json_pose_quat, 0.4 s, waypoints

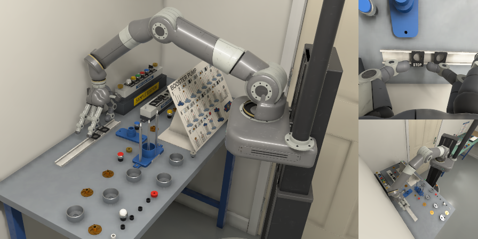R 699 -179 903, -8 8 -99, 32 95 5, 35, tips 0 -31 158, 30 125 157, 0 28 160, -30 125 157. Base. Camera 139 1292 1903, 13 -84 -53, -98 -19 6
{"arm": {"position": [0.699, -0.179, 0.903], "rotation": [0.046, -0.160, -0.986, -0.032], "gripper": 0.035, "thumb": [0.000, -0.031, 0.158], "index": [0.030, 0.125, 0.157], "middle": [0.000, 0.028, 0.160], "ring": [-0.030, 0.125, 0.157]}, "base": [0.000, 0.000, 0.000]}

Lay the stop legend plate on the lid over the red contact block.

{"arm": {"position": [0.699, -0.179, 0.876], "rotation": [0.045, -0.157, -0.986, -0.032]}}
